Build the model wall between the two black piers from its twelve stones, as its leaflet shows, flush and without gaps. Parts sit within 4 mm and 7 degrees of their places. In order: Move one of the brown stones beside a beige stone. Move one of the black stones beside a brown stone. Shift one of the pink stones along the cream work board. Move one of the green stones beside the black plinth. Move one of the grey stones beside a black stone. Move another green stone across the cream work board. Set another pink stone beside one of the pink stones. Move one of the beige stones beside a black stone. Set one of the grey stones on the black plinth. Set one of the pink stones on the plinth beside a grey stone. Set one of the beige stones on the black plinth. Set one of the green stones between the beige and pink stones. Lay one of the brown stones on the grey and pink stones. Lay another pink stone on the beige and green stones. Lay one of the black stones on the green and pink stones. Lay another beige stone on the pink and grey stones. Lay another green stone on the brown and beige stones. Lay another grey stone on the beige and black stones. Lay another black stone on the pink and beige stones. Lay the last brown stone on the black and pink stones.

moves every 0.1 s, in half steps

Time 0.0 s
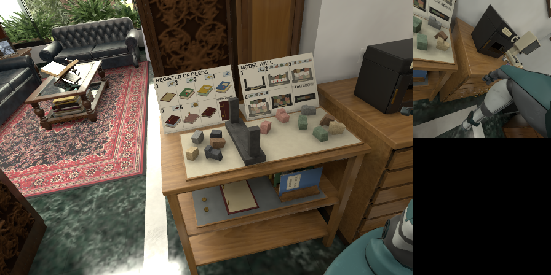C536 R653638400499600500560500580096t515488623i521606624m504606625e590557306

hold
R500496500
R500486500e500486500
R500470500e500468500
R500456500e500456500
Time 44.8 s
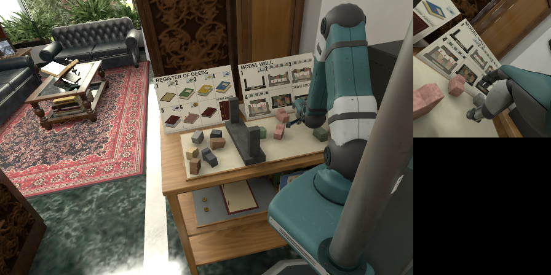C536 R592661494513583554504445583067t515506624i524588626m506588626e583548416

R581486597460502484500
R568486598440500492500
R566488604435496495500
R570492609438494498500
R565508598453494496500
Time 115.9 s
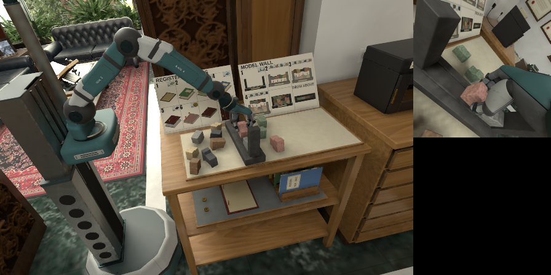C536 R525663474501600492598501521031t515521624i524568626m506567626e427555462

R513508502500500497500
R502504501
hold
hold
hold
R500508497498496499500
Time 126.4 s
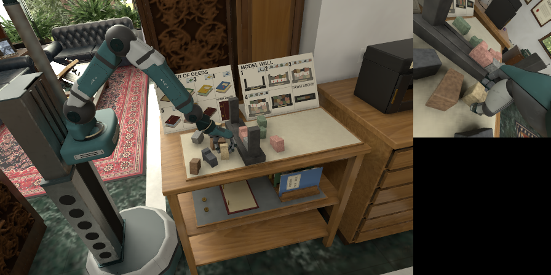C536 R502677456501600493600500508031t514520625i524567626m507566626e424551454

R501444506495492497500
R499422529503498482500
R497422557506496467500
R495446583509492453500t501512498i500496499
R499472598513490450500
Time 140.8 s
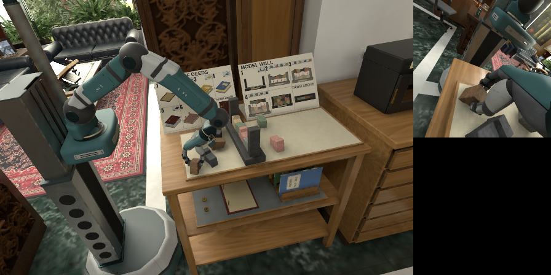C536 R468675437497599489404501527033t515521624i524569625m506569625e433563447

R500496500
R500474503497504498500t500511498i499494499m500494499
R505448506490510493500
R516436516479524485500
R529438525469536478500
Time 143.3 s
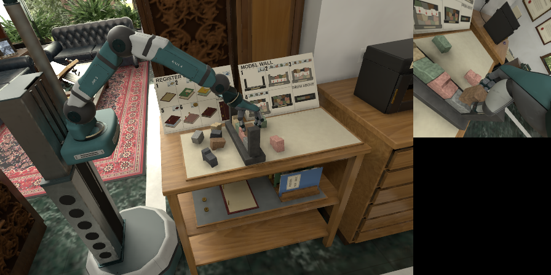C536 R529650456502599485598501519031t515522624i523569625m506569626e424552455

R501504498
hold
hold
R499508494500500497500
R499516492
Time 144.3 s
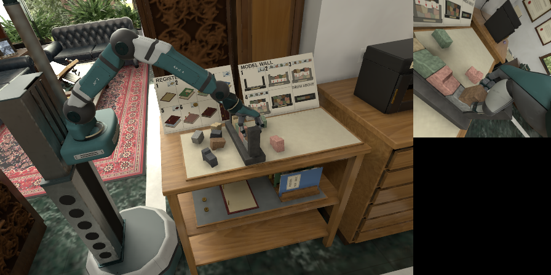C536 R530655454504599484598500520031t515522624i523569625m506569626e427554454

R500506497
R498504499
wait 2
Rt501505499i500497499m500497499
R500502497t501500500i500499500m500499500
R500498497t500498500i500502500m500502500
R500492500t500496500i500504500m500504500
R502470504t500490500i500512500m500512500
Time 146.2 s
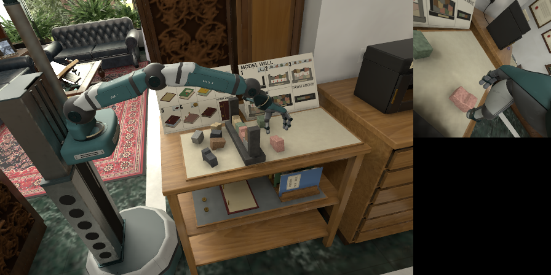C536 R560661463505598482596501527066t515506624i524587626m507587626e445588458

R508524499
R502508501
hold
hold
hold
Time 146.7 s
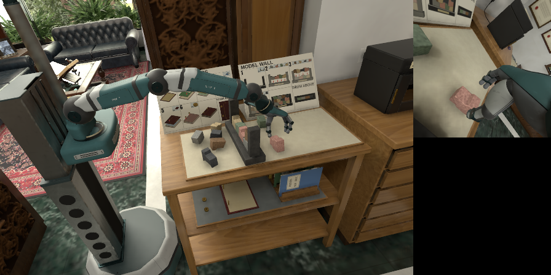C536 R561664463505598482596500527066t515506624i524587626m507587626e445591458

R500524497t500506500i500496500m500495500
R498550496
R500560497t500506500i500496500m500495500
R500546500t500504500i500495500m500494500
R500526500t500504500i500495500m500494500
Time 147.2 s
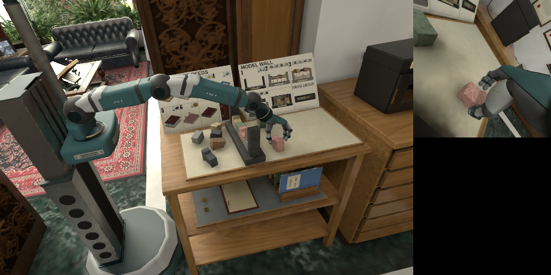C536 R561674462505598482596500527054t515513624i524582626m507581626e446597458

Rt500504500i500495500m500494499
Rt500504500i500495500m500494499
Rt500504500i500495500m500494500
Rt500504500i500495500m500495500
Rt500504500i500495500m500495500
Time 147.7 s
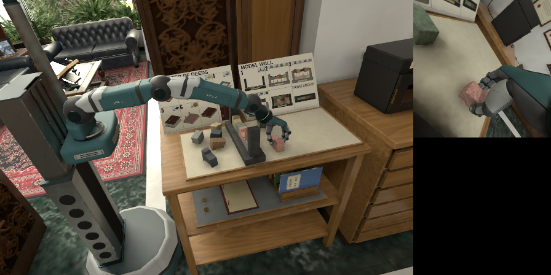C536 R561675462506598482596500527039t515518624i524574626m506571625e447598458

Rt500504500i500494500m500495500
Rt500499500i500494500m500495500
Ri500494500m500500499
Ri500494500m500501500
Rt500504500i500499500m500498500
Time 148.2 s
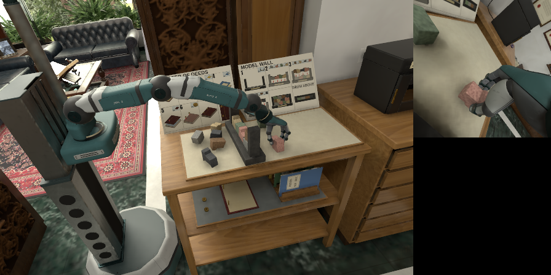C536 R561675462506598482596500527034t515518625i524567626m506568625e447598458

Rt501509499i500498499m500496499
R498500499502502501500t501513498i499497498m500494498
R500502497510514503500i499495498
R501502496521530505500t501513498i499494499m500494499
R502502494528538505500t501512498
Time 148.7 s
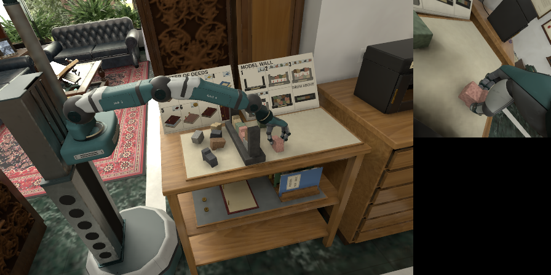C536 R561675462503599486598500521031t515520624i524567625m507567625e447599457

R501498496528538503500
R494474501517524500500m499494498
R486446510506508495500
R472432522502498484500
R458436531500494473500
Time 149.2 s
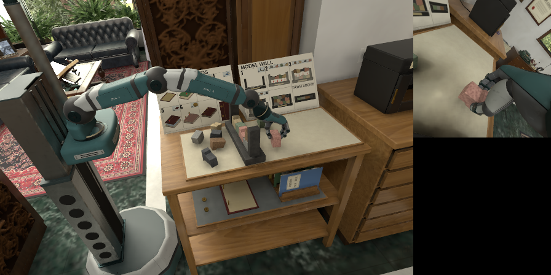C536 R559669464503600502600497500031t515520625i524566626m506567626e444585457

R449444537501494464500
R437444544502492450500
R423446553502490445500
R415446565501488478500
R420452571498488523500
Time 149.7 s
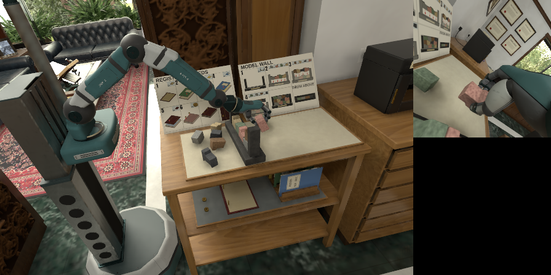C536 R542653477539592505592460507031t515520625i524566626m506566626e429558462

R431464573495488553500
R435480571492488563500
R433496570492486549500
R433510563495488528500
R455514539498492513500
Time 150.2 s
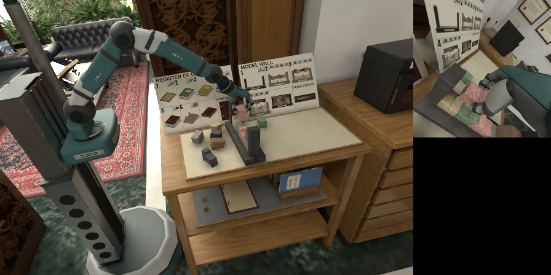C536 R525649492503600502598497518031t515520625i524566626m506567626e422550468

R483508517499496504500
R498506506
hold
hold
hold
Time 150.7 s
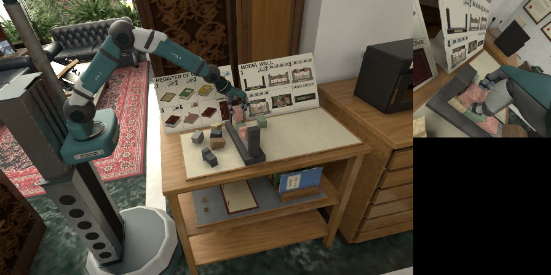C536 R521651496500600501598500521031t515520625i524566626m506567626e421550469

R500508503
R500516507501500498500
R499520509
R498516506
R499512502
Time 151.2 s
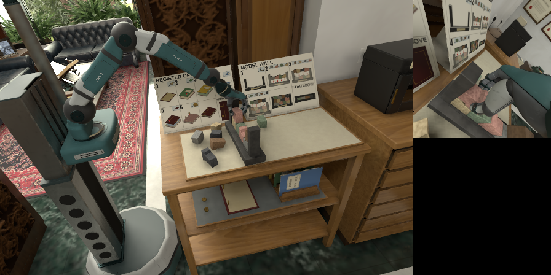C536 R521655497500600502598499521031t515520625i524566626m506567626e423552470

R499508502
R499504502
R499500502500500500500
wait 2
Rt500506499i500497499m500497499
Rt501500500i500499500m500499500
R500496500t500498500i500502500m500502500
R498488499t500496500i500504500m500504500
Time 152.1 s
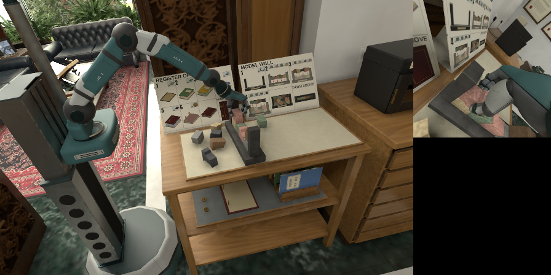C536 R521656497500600502598499521035t515518625i524568626m506568626e423552470

R496466492t500491499i500514499m500513499
R488448479498500496500t500485499i500520499m500519499
R468448452493494483500t500491500i500515500m500515500
R444466431489488467500
R432486422486486451500
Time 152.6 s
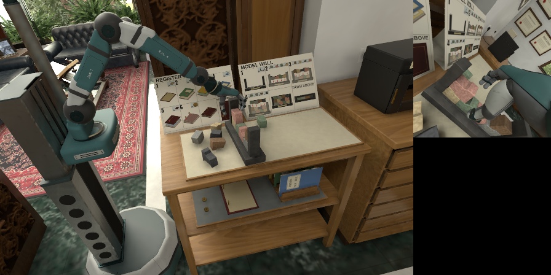C536 R513645487517598497595484527066t515506624i524587626m506587625e413542465

R432502427481488440500
R430518426474486437500
R426528421464488447500
R430536419456490483500
R439540420453490521500
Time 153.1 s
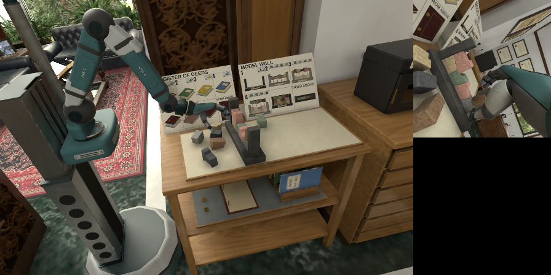C536 R498649469554582478580459544066t515506624i524587626m506587626e408538460

R446542420455490542500
R448544424463490545500
R454550433473494535500
R462552446482496519500
R477540467490498507500
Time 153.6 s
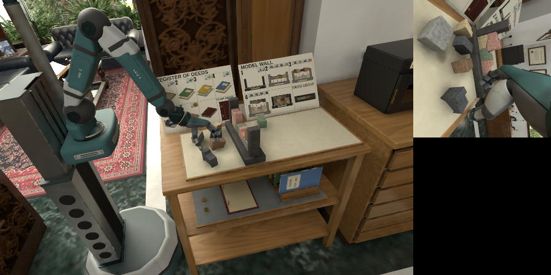C536 R485661451532584457583498556066t515506624i524587626m506587626e406537455

R492522484
R499508494
hold
R501500498500500500500
R500500500
R500504500t500506500i500496500m500495500
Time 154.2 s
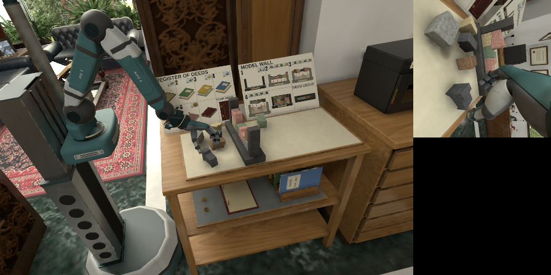C536 R483664449531584455582500557066t515506624i524587626m506587626e408538454

R498528499
R500550497t500505500i500496500m500495500
R500558497t500505500i500496500m500495500
R500550500i500496500m500495500
R500530500t500504500i500496500m500495500
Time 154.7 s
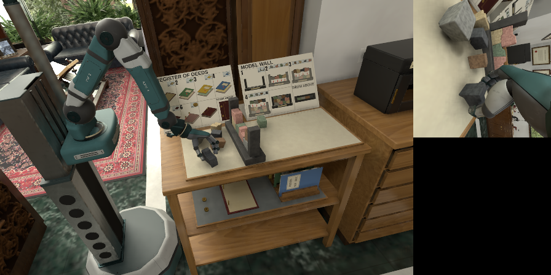C536 R483675448531584455583500556051t515514624i524581626m506579626e418545454

R500510500t500504500i500495500m500494500
Rt500504500i500495500m500494500
Rt500504500i500494500m500494500
Rt500504500i500494500m500494500
Rt500504500i500494500m500494500
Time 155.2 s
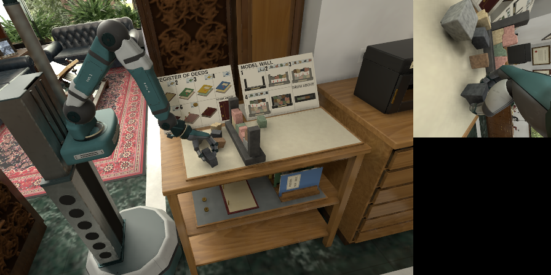C536 R483676448531584455583500556037t515519624i524573626m506570626e419546454

Rt500501500i500494500m500494500
Rt500499500i500494500m500499500
Ri500494500m500500499
Rt500503500i500498500m500497499
Rt500508499i500498499m500495499
Rt501512498i500497498m500494498
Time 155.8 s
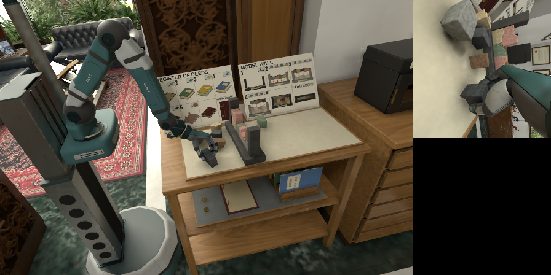C536 R483676448531584455583500556033t515518625i524566626m506566626e419546454

R500500500502502501500t501514497i499495498m500494498
R501500498513514506500t501513498
R505500496524526515500t501512498
R506500495530532516500
R505500496530534514500
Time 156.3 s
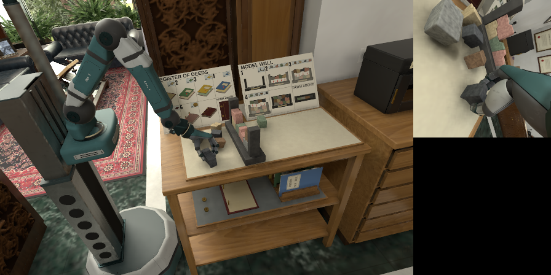C536 R483677448518591464590500543031t514520624i523566625m507566625e417545453

R505500496529536511500
R505502493530538509500
R505502493530540506500
R502502494528538505500
R502502494528538503500
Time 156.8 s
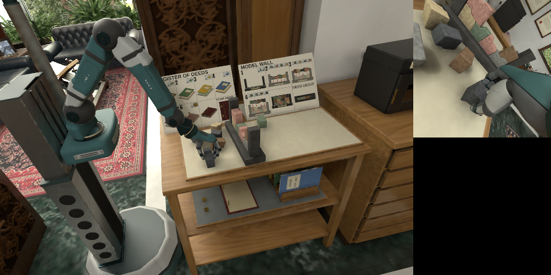C536 R484677448502599486599500511031t514520624i523566625m507567625e417545451

R500502493527540500500
R500504493528540498500
R499498494526536499500
R503474502516522499500t503512498m499493498
R512446511505504493500
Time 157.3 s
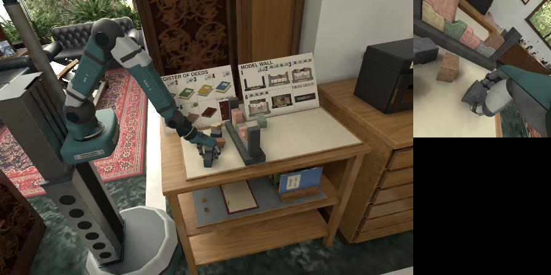C536 R484675448501600507598500480031t515520624i523566625m506567626e416544450

R531426529495490479500
R546422545492482463500
R555430557488478447500
R561438563488476445500
R573446569489476477500
